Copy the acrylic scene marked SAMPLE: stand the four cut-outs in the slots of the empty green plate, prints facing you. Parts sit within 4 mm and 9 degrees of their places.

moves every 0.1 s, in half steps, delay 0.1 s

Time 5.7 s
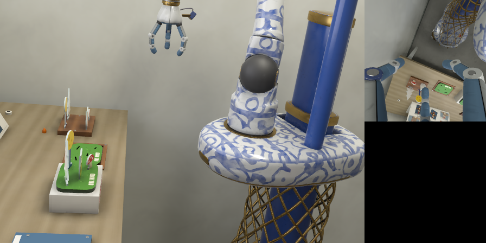C521 R491586626500600500493500400079t500446647i539522647m461522647e565505597

R426500485500550502500t500508500i489494500m511494500
R422500486500552502500t500510500i489494500m511494500
R422500484502552502500t500512500i489494500m511494500
R424500484500552500500t500512500i489494500m511494500e437516510
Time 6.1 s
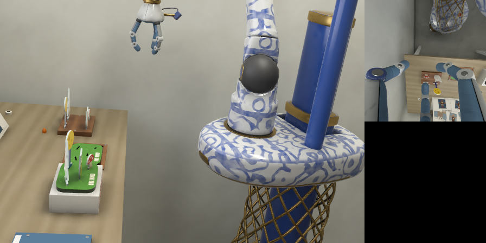C521 R477586623500600499461499408056t500456647i528516647m472516647e556508601

R424498484500552502500t500512500i495497500m505497500
R426498483500552502500t500513500i495497500m505497500
R426502483502552502500t500513500
R424506484502552502500t500504498i492495497m508495497
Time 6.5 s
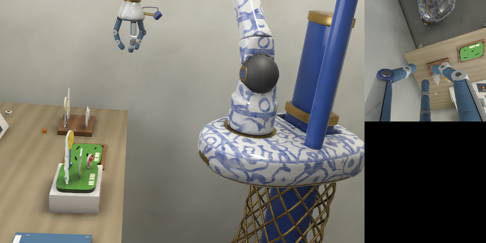C521 R461586620500600499430500429033t500472647i520512647m480512647e542512604

R424528484500550502500t500513494i481489490m519489490e435540517
R426558485500550502500t500503499i497498498m503498498e435554529
R428586487500548502500t500510498i492495496m508495496e435562529
R432602487500546502500t500496503i511506505m489506505e437568529
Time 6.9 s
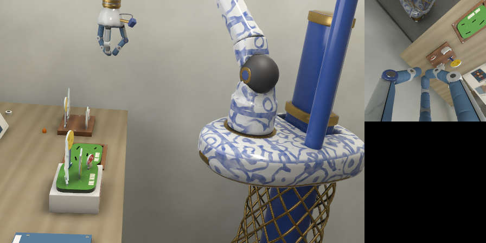C521 R445594617501600500409500459010t500482644i509505642m491505642e528521607

R442610488500540502500e442570526
R453612491502532502500e450570525
R467610493502524502500t500498501
R477604494500516502500
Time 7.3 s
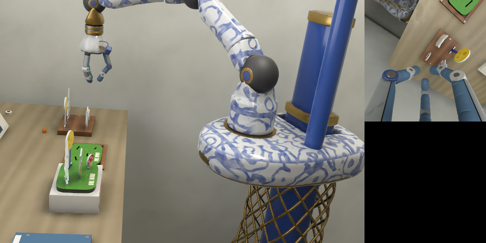C521 R433620614501600500401501487026t500479646i518510646m482510646e512539613

R488584497500508502500e482548518
R496552500e494534519
R500526502e501518514
R500508500500500502500e503506506
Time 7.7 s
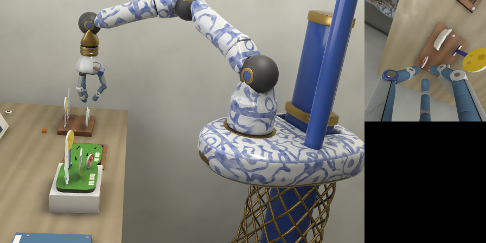C521 R432632614501600500400501490026t500478646i518510646m482510646e510546616

hold
hold
R502500500
R502510498
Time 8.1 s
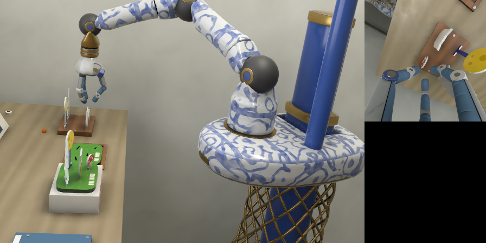C521 R432633613500600500400500490026t500478646i518510646m482510646e510547616

R502522498500502500500
R502530498
R500534500
R500536500
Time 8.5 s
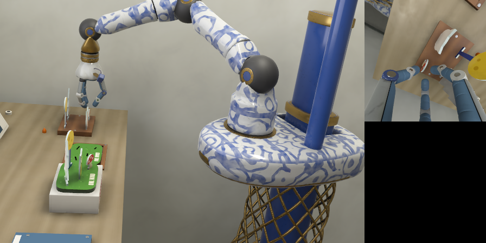C521 R432639613500600500400500491026t500478646i518510646m482510646e509549617

R500536500
R500528500
R500518500
hold
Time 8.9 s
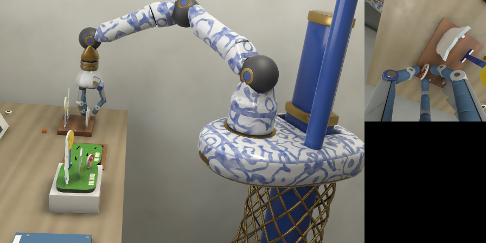C521 R432645613500600500400500491026t500478646i518510646m482510646e508552618

hold
hold
Rt500505500i496498500m504498500
hold
Rt500505500i496498500m504498500
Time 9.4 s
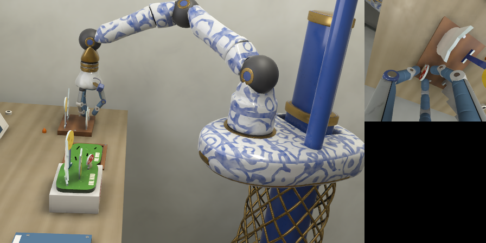C521 R432645613500600500400500491023t500481647i517510647m483510647e508552618

Rt500505500i496498500m504498500
Rt500505500i496498500m504498500
Rt500505500i496498500m504498500
Rt500505500i496497500m504497500
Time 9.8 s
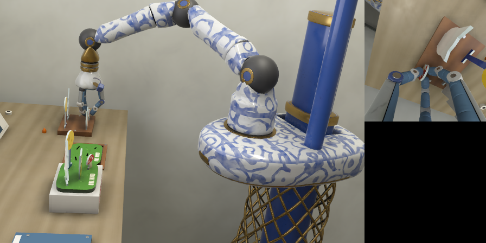C521 R432645613500600500400500491012t500487647i512507647m488507647e508552618

Rt500505500i496497500m504497500
Rt500499500i495497500m500499500
Rt500499499i495497499
Ri494496499
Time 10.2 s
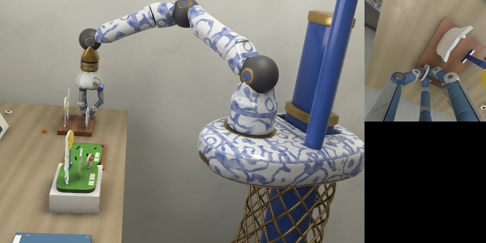C521 R432645613500600500400500491007t500487647i508505647m489506647e508552618

Rt500510496i492495495m510495495
Rt500522489i480487484m524487484
Rt500530480i470481470m533481471
R500490500t500531478i468479467m532480468
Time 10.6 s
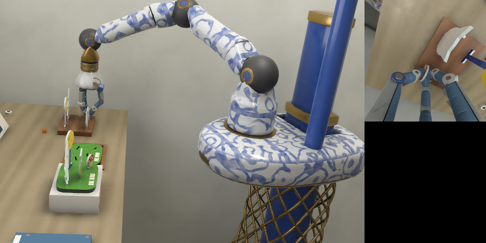C521 R432645613500600500400500491000t500491646i505505646m494505645e508552618

R500470500m532480468
R500446498i469479468
R502424496t500529479i468480467
R508414475500506500500
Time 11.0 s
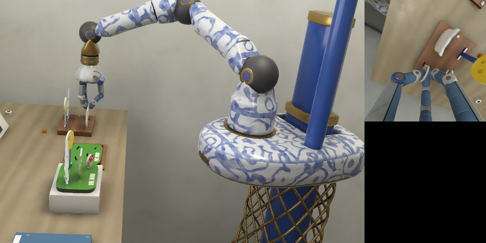C521 R432637613500600500400500491000t500491646i505505646m495505645e509549617

R516420442500512500500
R525442405500518500500
R532474380500522500500e510442459
R537508368498524498500e499454454
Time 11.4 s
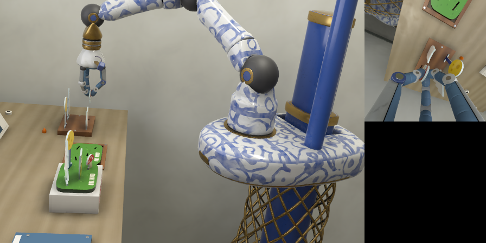C521 R436623599499600501400499501000t500491646i504505646m495505645e513538613

R538536363498526498500
R535554370498524500500
R534564376498522500500
R526560403498518500500
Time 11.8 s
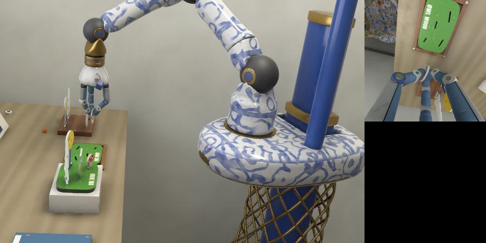C521 R444631571500600501402500518000t500491646i504505646m495505645e511531603

R516546442498512500500
R508528475
R503512492
R500502498500500500500
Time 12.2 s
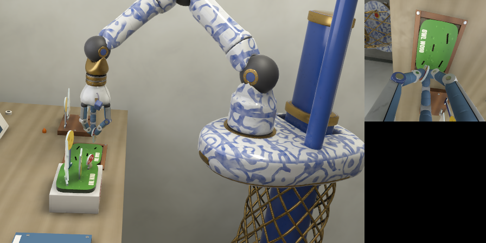C521 R447639560500600500403500526000t500491646i504505646m495505645e506532597

R500500500
hold
R502502502
R504506502
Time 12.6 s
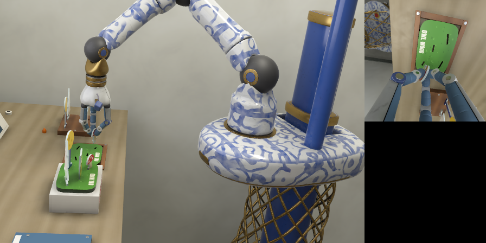C521 R447640560500600500403500526000t500491646i504505646m495505645e505532597

R504508502
R504510500
R504510500
R502512500e495514513
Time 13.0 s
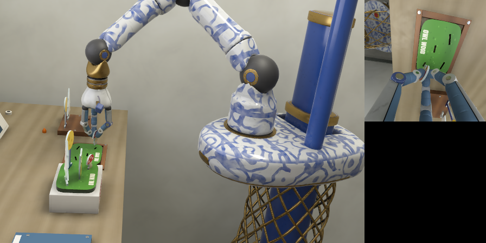C521 R448642560500600500403500526000t500491646i504505646m495505645e505533597

R500510500e496518517
R500510502
R500510500
R500510498
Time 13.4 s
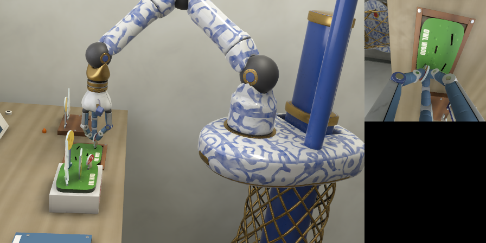C521 R448644560500600500403500526000t500491646i504505646m495505645e504535599

R500510500
R500508500
R500508500
R500510500
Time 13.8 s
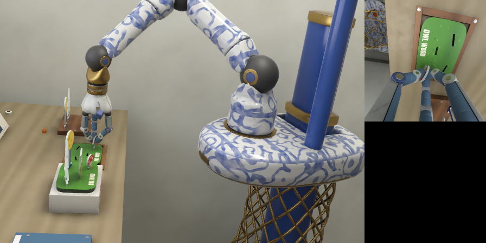C521 R448646560500600500403500526000t500491646i504505646m495505645e503537599

R500510500
R500500500
hold
hold
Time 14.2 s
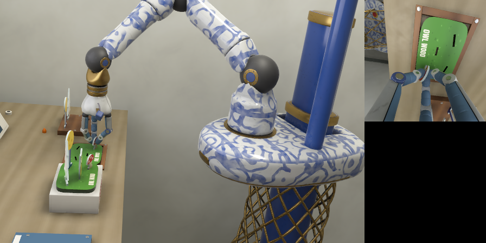C521 R448647560500600500403500526000t500491646i504505646m495505645e503537599

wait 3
Rt500527481i469480469m530481471
Rt500514492i483489487m516490488
Rt500499500i499500500m501500500
Ri501500500m499500500
Rt500499500i501500500m499500500
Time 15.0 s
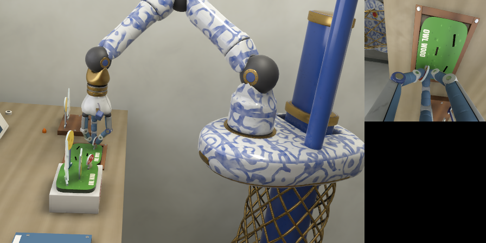C521 R448647560500600500403500526001t500490646i505505646m494506645e503537599

Rt500499499i501501499m499500499
Rt500498499i502501499m498501499
Rt500491500i510504500m492504500
Rt500488500i511504500m491504501
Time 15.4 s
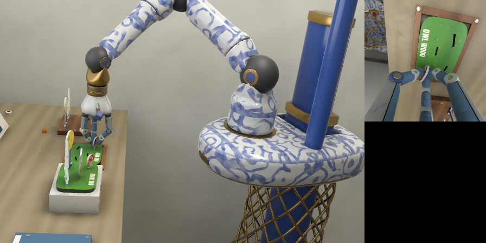C521 R448647560500600500403500526007t500487646i508507646m492507645e503537599

Rt500493501i509503501m492503502
hold
Rm497501501
hold
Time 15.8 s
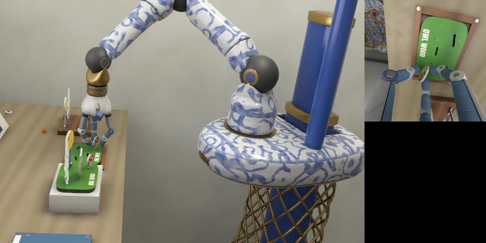C521 R448647560500600500403500526025t500478647i517510646m483510647e503537599

R500490500m499500500
R500474500i501500500
R499452506500504500500
R496432517500510500500
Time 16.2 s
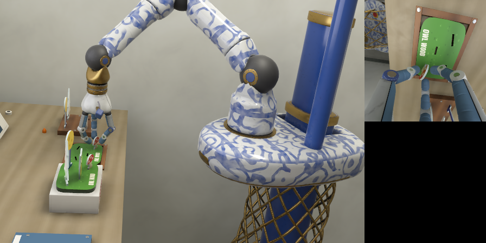C521 R448644560500600500403500526026t500478647i518510647m482511647e504536599

R486422542500524500500
R475422569500540500500
R469444586500550500500
R463468594500554500500
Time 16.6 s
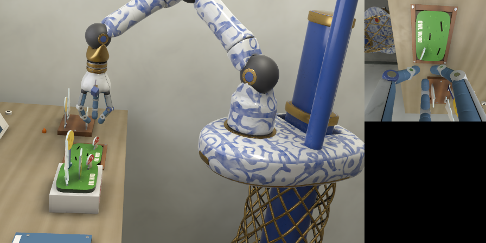C521 R444628571500600500411500546026t500478647i518510647m482511647e512529602

R465492594500554500500
R465504592500552500500e493532529
R473512575500542500500e493532527
R483516548502528500500e492524517
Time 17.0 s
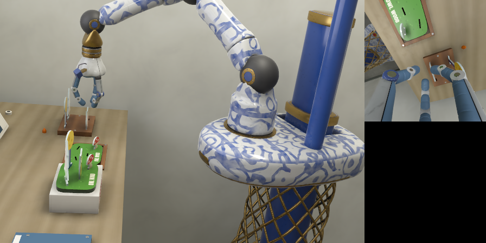C521 R437626590500600499435501576026t500478647i518510647m482511647e511535607

R492514523502514502500e495512507
hold
hold
hold
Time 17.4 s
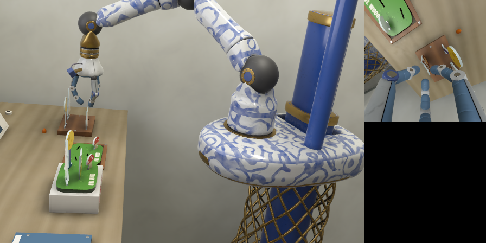C521 R435628594500600500442500582026t500478647i518510647m482511647e510536608

hold
R500510500
R500520500e495516511
R500530500e494526519
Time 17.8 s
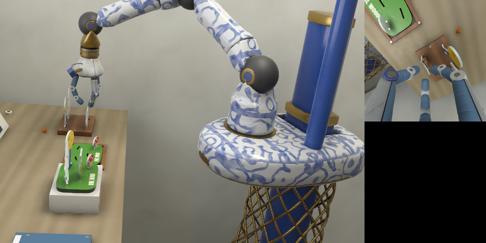C521 R435630594500600500442500581026t500478647i518510647m482511647e510537609

R500532502
R500534502
R500534500
R500526500
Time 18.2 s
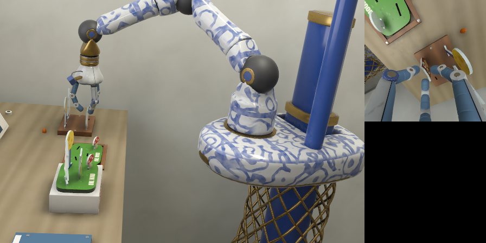C521 R435635594500600500442500581026t500478647i518510647m482511647e509541611

R500516500
hold
hold
hold
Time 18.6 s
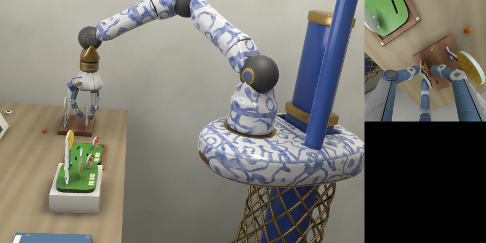C521 R435640594500600500442500581026t500478647i518510647m482511647e508543611

hold
Rt500503500i497499500m503498500
Rt500505500i496498500m505497500
Rt500505500i496498500
Rt500505500i496497500m505497500
Rt500505500i496497500m505497500
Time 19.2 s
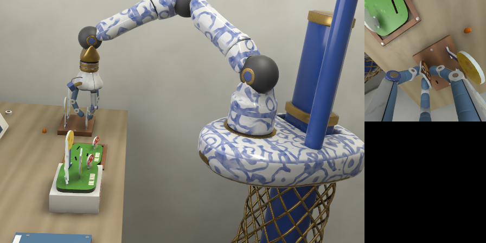C521 R435639594500600500442500581017t500483647i515509647m486508647e508543611

Rt500505500i495497500m505497500
Rt500505500i495498500m505497500
Rt500505500i495498500m505497500
Rt500506499i499500499m501499499
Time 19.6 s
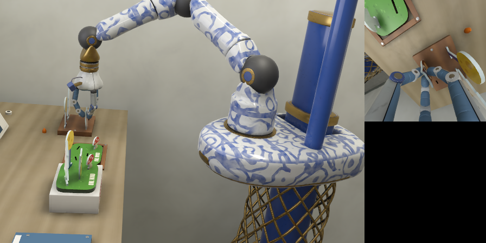C521 R435639594500600500442500581007t500489647i511506647m490505647e508543611

Rt500506499
Rt500507496i489494494m510495494
Rt500517489i475485483m524487483
Rt500521486i471482478m528484478
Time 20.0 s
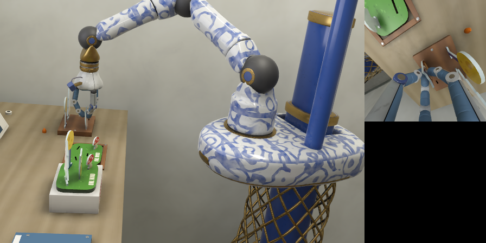C521 R435639594500600500442500581003t500493647i511507647m492504646e508543611

R500500500t500520486i472483478
R502496500t500521486i471483477m527485478
R502482500t500521485m527485477
R500464500500498498500i470482476m528485477
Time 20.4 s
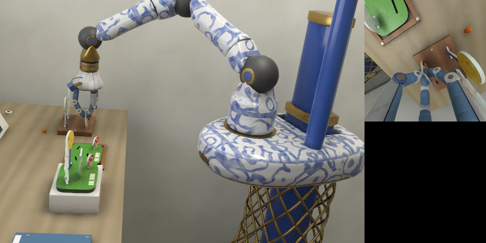C521 R435639594500600500442500581000t500493646i509506646m495502645e508542611

R500450496500492498500t500522485i470482475m528485476
R501444490500482500500t500523484i470482474m529484475
R506460477500458500500i469481473m530484474
R508482465500434498500t500524483m530484473
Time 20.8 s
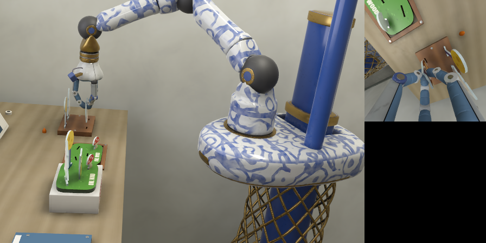C521 R436629593500600500434500575000t500493646i508506646m494502645e511538611

R507496453502410498500t500525482i467480470m532483471
R508500443500394498500t500527479i465479466m534482467
R512500438500384498500
R512500438500382498500
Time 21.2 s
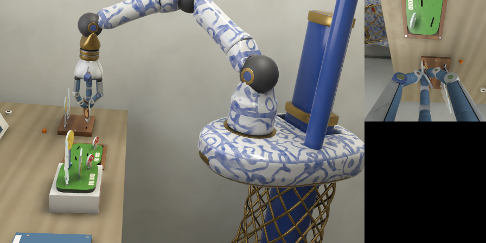C521 R437628584500600500404500527000t500494645i508506646m494502645e510540611

R512500436500380498500
R512502436500380498500
R510502437500378498500t500527480
R512500438500380498500
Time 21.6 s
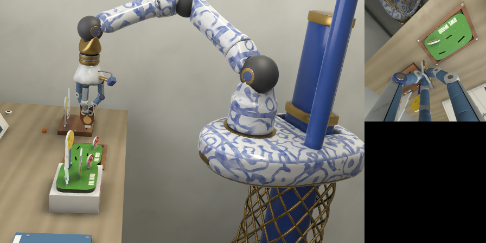C521 R440628571500600501418500443000t500494645i508506646m494502645e507543611

R512500436498380498500
R512500436500380498500
R510500441500386500500
R509502447500396500500
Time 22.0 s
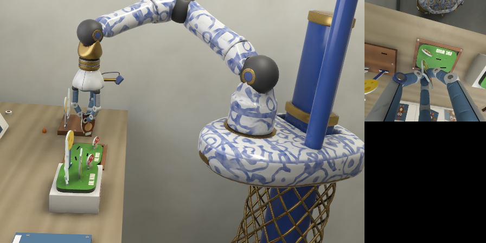C521 R442628558500600500491500400000t500494645i508506646m494502645e503548610

R508516457500416498500
R507530469500438498500
R504532481500464500500
R503528492498484502500e494508497
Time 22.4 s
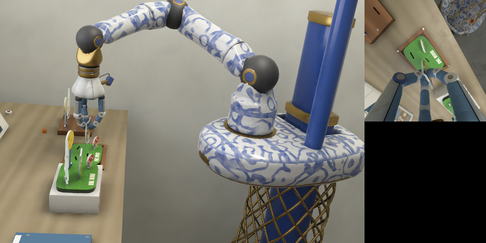C521 R444631549500600500551500414000t500494645i508506646m494502645e499553607

R502516498
R500506500500500500500
hold
R500500500500500500500
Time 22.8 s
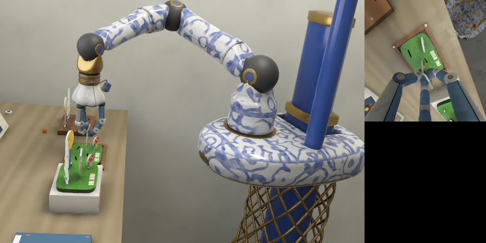C521 R445635547500600500557500418000t500494645i508506646m494502645e498554607

R500498502500498500500
R498502502498496498500
R498506500498492496500
R498508502498492496500e498504498
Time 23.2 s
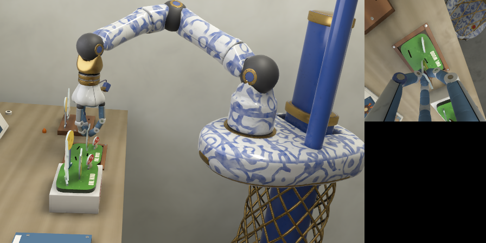C521 R444635547500600499559499419000t500494645i508506646m494502645e498554607

R500508502498494496500e500496496
R500510500e499492494
R498510500e499490492
R500510500
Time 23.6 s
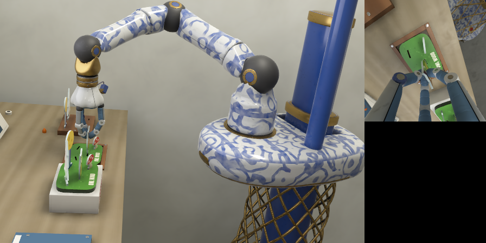C521 R444637548503600498562497422000t500494645i508506646m494502645e498554606

R500508500
R500510500
R500510500
R500500500
